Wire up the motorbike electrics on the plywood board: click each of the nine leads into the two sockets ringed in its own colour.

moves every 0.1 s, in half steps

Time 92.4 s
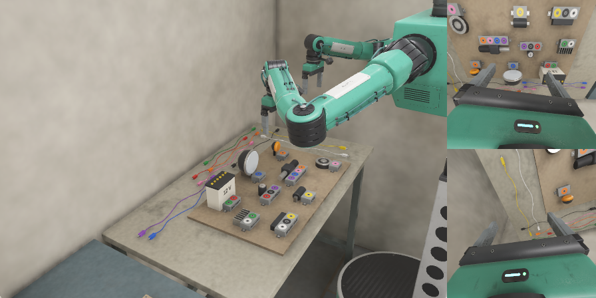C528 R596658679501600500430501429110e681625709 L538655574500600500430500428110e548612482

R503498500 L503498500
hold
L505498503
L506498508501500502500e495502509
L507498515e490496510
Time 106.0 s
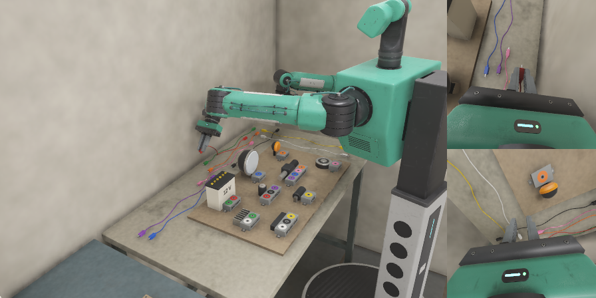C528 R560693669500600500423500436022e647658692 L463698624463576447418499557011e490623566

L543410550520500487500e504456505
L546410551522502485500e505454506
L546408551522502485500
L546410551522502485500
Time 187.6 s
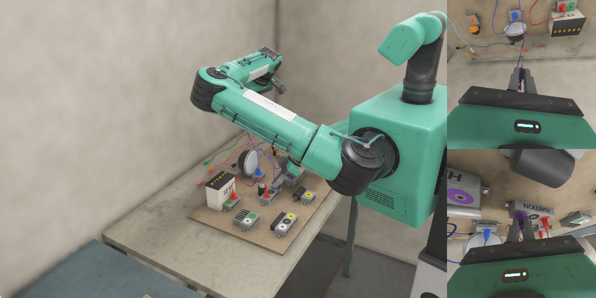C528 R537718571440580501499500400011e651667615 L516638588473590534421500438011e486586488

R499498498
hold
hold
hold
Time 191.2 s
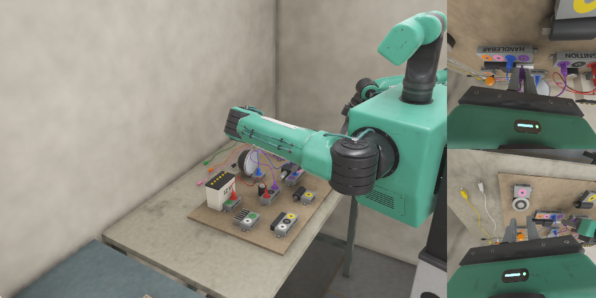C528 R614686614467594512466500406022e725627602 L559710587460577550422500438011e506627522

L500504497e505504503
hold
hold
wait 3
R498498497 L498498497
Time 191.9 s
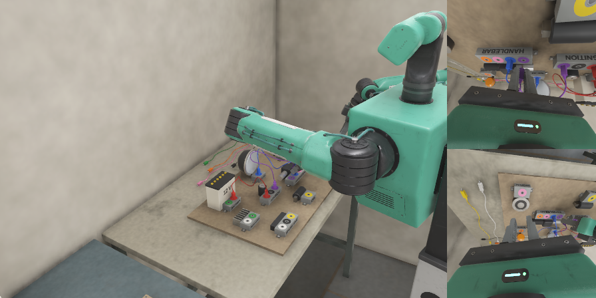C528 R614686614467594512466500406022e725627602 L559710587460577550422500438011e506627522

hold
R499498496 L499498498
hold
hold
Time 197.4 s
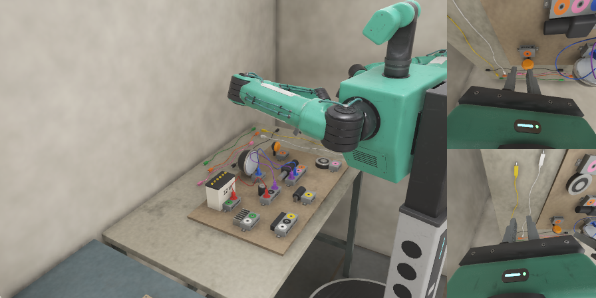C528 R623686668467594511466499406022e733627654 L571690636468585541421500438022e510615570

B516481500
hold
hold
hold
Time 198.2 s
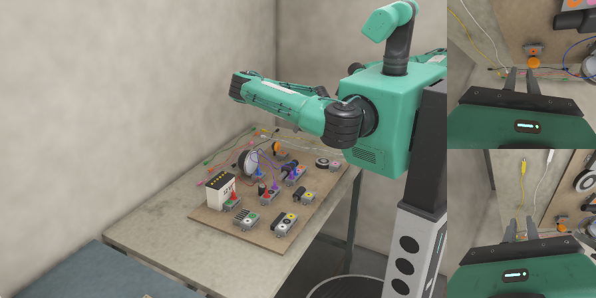C528 R624686672467594512466499406022e734627660 L571690640468585541421500438022e511615576

hold
hold
hold
R491494489498504494500 L482498494493504495500
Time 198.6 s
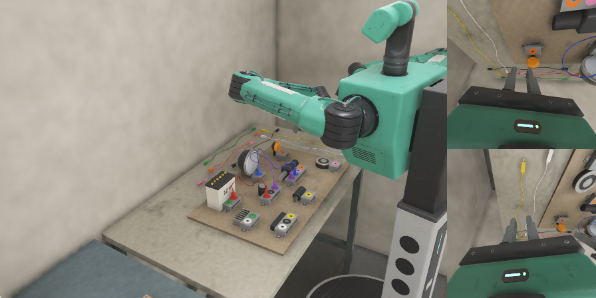C528 R624686671467594512465500406022e734627660 L571690640468586541421500439022e511615576

R483492478497508487500 L463498489487508490500
R471486464495510481500 L438498483482512487500
R465482456493514478500 L424498479476516483500
R463482453490516475500 L420496477475518482500e445498431
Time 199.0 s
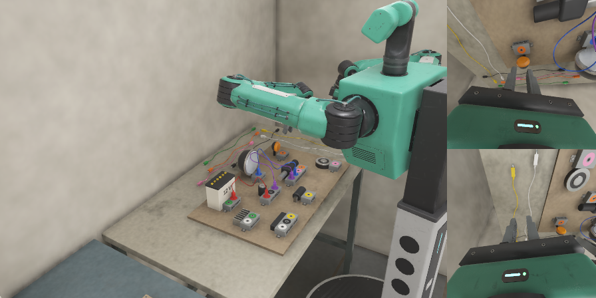C528 R617683664482598509457500410022e722630669 L557689637481594529415500447022e500615565

R463482450487516474500 L420496477472518481500e457496440
R463480450487516474500 L420496477471518482500
R463480450486518476500 L420496477470518485500
R462482449486518476500 L419496475472520487500
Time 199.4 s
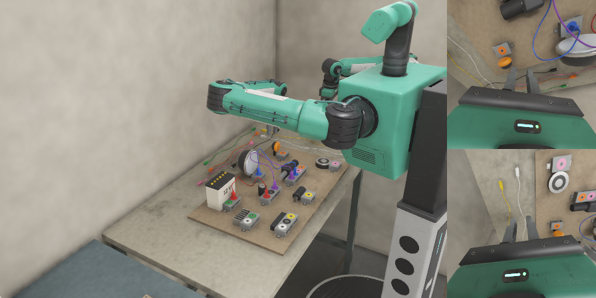C528 R609679654501600499446500416022e700632679 L540689633495599510409500459022e492615553

R463482450486516476500e399496521 L422498476472520487500
R468484457485514478500 L426498475470522488500
R473486463488512484500 L429496475470524491500
R482490471491508489500 L432496475471524492500
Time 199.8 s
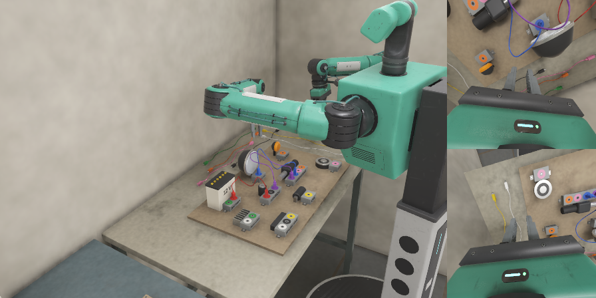C528 R602677646515598489438500422022e682632682 L523689628504599488403500475022e489617549

R488492482494506492500 L433496477472524494500
L434498476473526496500
L437498476475528497528e512498521
L439498475473528498500
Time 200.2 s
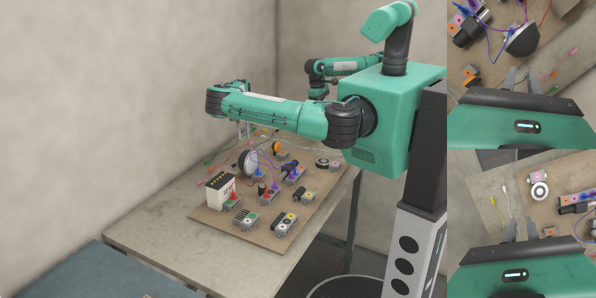C528 R600676645517598486436500423022e678632683 L509689624502595468400500494036e490617551

L442496475474528500500
L444498475476528502500
L443500474474530503500
L443500474475530504500e518492529
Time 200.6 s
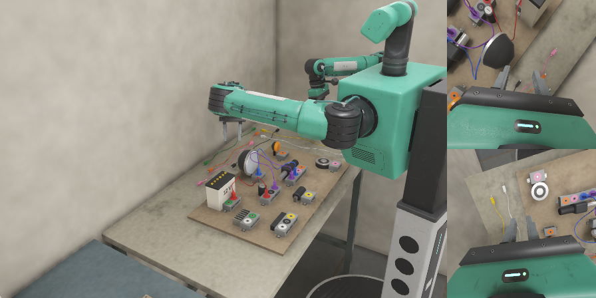C528 R600676645517598486436500423022e678632683 L496689619493586450401501516050e493618555

R500498497 L444498475477530506500e521478529
L444496475476528509500e520482525
L444498475476528509500e516500523
L442504475476530509500e513506520
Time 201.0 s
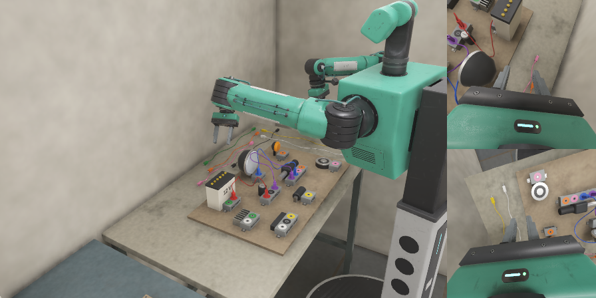C528 R601676645517598486436500423022e678632683 L484689614476576439407500536050e496614560

L440512473476530509500e511512517
L441526471478530510500e510514515
L442540469479528512500e507526512
Re497504500 L445564470483526511500e502552506
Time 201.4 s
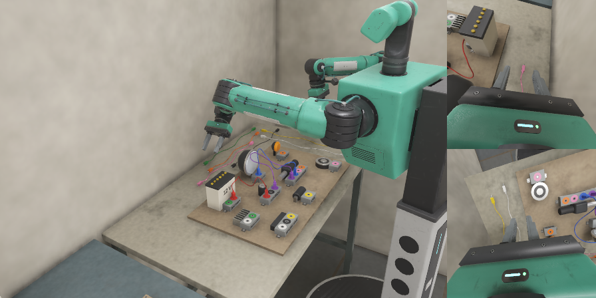C528 R601676645517598486436500423022e678632683 L471696609457563435417500555050e498617562

L455584472488520510500
L468588477492512506500
L482580484497506502500
L493560488
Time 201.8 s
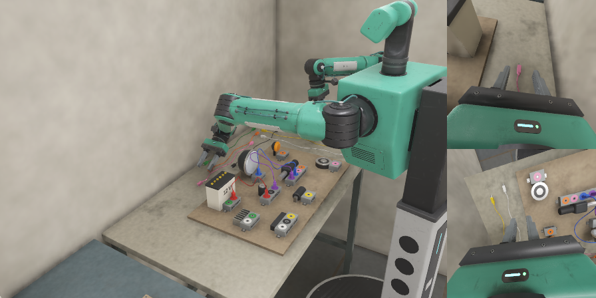C528 R600676645517598486436500423022e678632683 L465714605450557435421501561050e498630563

L498538491501502502500
L498518494
hold
hold
R500498497
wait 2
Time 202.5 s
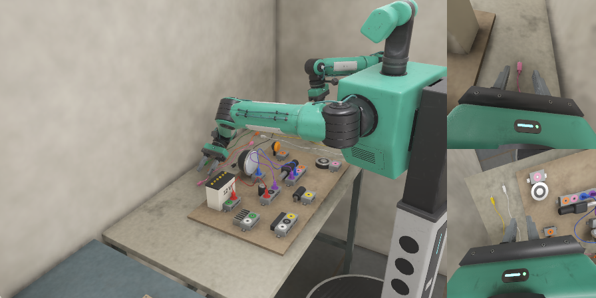C528 R600676645517598486436500423022e678632683 L464718605449557436421500562050e499633563

hold
hold
L503498498
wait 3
L496504488500498500470
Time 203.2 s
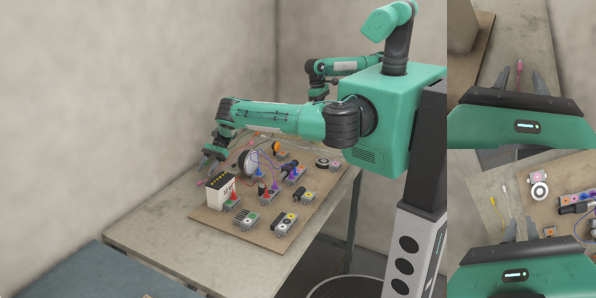C528 R600676645517598486436500423022e678632683 L465718604449557436421500562050e499633563

L489512480500496500500
L483520470500494500500e498514494
L481524467500494500500
L485528471500494500500
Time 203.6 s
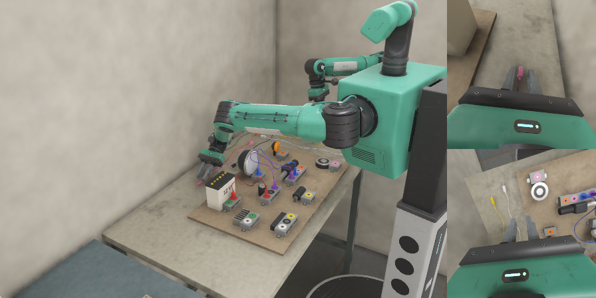C528 R600676645517598486436500423022e678633683 L461723599452557433419500558020e497635561

L488530479
L494526487500498500500
L498518494
hold
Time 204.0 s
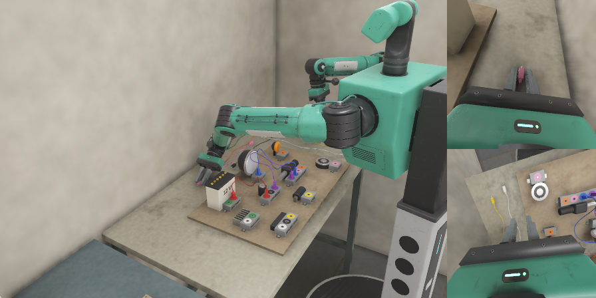C528 R601676645516598486436500423022e678633683 L459726597453556432418500557019e498639560

L500512497502500499500
hold
hold
L502506496
L502502496503500498480
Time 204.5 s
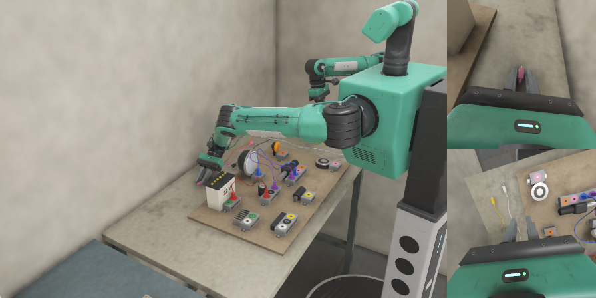C528 R601676645517598486436500423022e678633683 L459726597453556432418500557019e498640560

L502500496
hold
hold
hold
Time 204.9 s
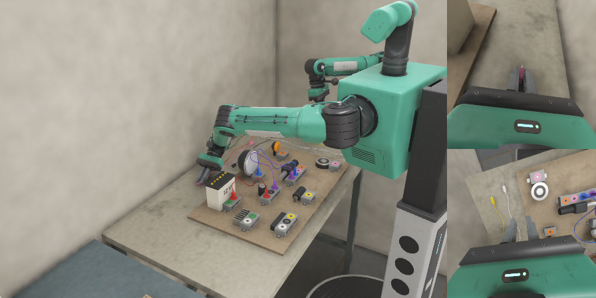C528 R600676645517598486436500423022e678633683 L459726597453557433418500557011e497639560

hold
L505478503
L513454513503498498500
L521430527506494495500e499454506
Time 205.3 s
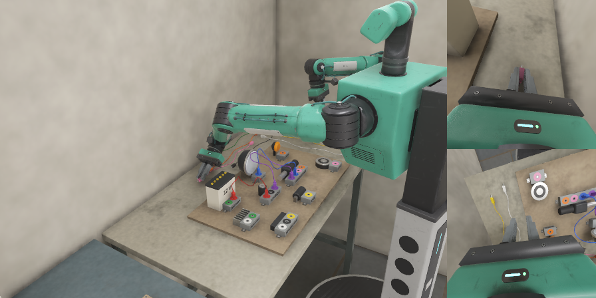C528 R600676645517598486436500423022e678633683 L460722599454558433418500557011e496636559

L533420538511492491500e500452510
L540416550517490489500e502450509
L544418555521486488500
L546420558521484488500
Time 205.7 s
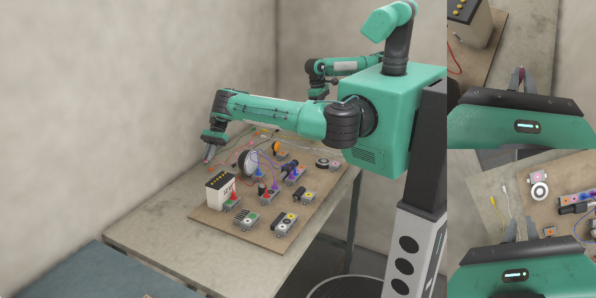C528 R600676645517598486436500423022e678633683 L470703610465571438413500549011e496624560

R497498500 L547422559523484487500
R481496508500504500500 L550424560526484487500
R460494517500508500500 L550424562528482488500e512462511
R440492527501514502500 L550424562530482489500
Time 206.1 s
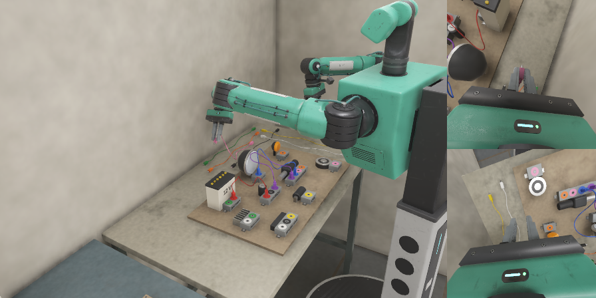C528 R595675648516598485433500426022e675633683 L481686624480584450407500538011e497616561

R423492536502518503500 L551424564528482490500
R413492539507518505500e438492499 L550424562528484490500
R406492539510518510500e436488497 L551422564529482492500
R408494535517518515500 L552424561529482492500
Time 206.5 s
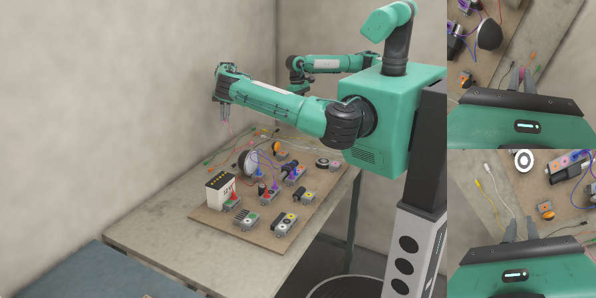C528 R576674657510599489424500435022e662631683 L492670638491594467403500525011e499609563

R413500531522518518500 L552422561531482493500
R426504523525514521500 L552418558531480493500e516466510
R442508513526510523500 L551414551530480496500e514460504
R458510505529506523500 L551410544529476498500e511464501
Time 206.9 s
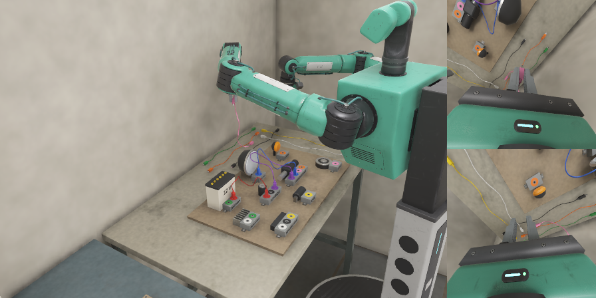C528 R561676663495600507418500443022e653630682 L503652651499599488401500511011e502601564

R469512499530504522500 L550408534527474499500e509462495
R475514494530502522500 L544404523526472500500e507458489
R480514491530500522500 L540402512524470501500e506454485
R487514487529498520500 L537402501521468501500e505452481
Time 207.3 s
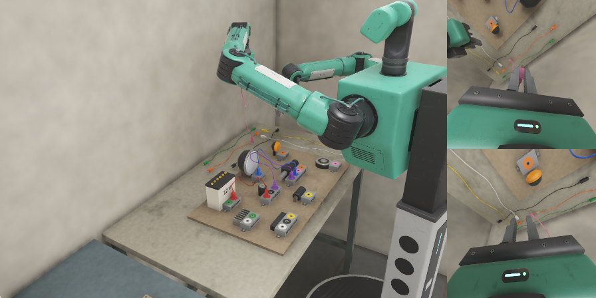C528 R556679662481594529417500444022e652631682 L512632655499600506401500489011e503591560

R492512486527498522500 L535404490517468502500e505452478
R496514485527498522500 L531402481515466503500e507450474
R498516484529498520500 L530404473514466504500e509448473
R496514485529496520500 L528404468511464504500e513448472
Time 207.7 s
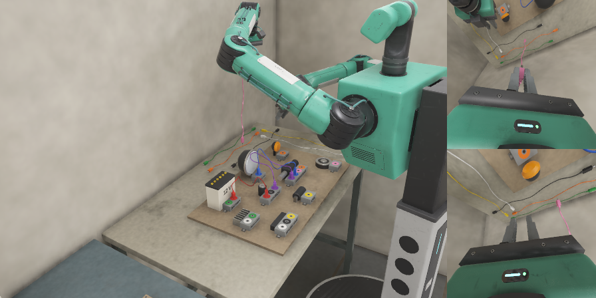C528 R555683659467582547418500442022e652633681 L519611651494598516407500464011e504579554

R495514484527496522500 L524406463511464504500e514448473
R496512485523498520500 L521414465509468505500e517452476
R497508487521498517500 L519426469507472505500e519458482
R498508491514498512500 L515446478505480503500e515472490
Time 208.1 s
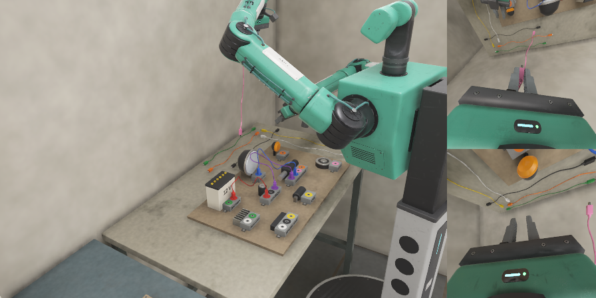C528 R554685657457569559419500441022e650638681 L523596645487597520416500445011e507568547

R501504494509500508500 L509464485504488502500e512482496
R500502497505500503500 L504482492501494502500
hold
hold
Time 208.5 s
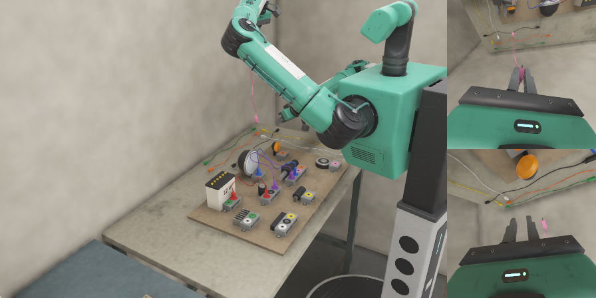C528 R554686657454564562420500440022e650639680 L524591643485597521420500441011e509565546

hold
hold
hold
hold
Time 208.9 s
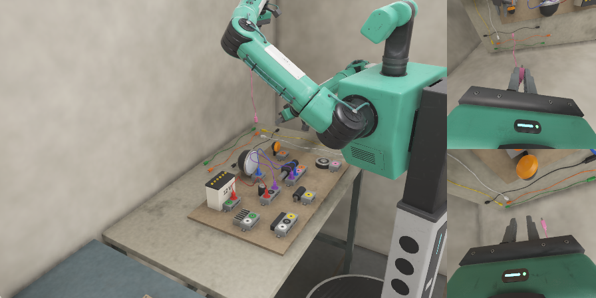C528 R554686656455564561420500440022e650639680 L524591643485597521420500441011e509565546

R502498499
hold
R503498498
hold
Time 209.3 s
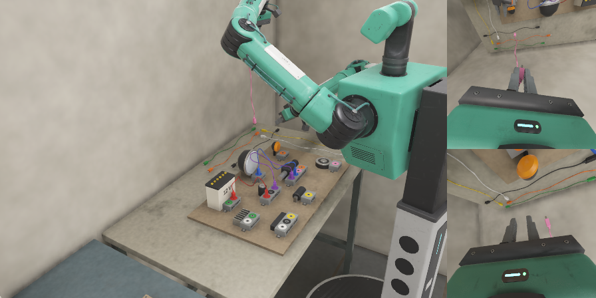C528 R554686657455565561420500440022e650639680 L524591644485597521419500441011e509565546

hold
hold
hold
hold
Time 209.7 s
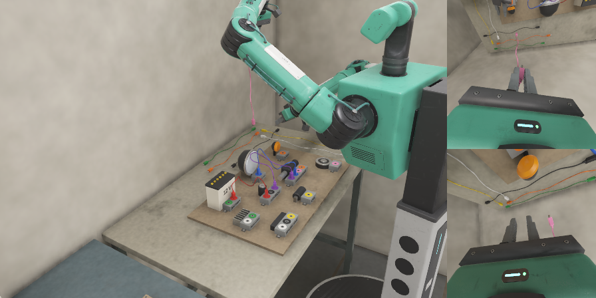C528 R554686657455565561420500440022e650639680 L524591643485597521419500441011e508565546

hold
hold
hold
hold
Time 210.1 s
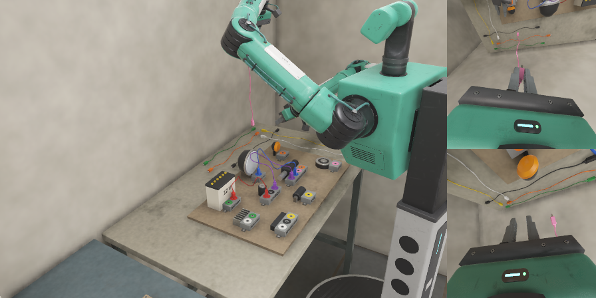C528 R554686657455565561420500440022e650639680 L524591644485597521419500441011e509565546

hold
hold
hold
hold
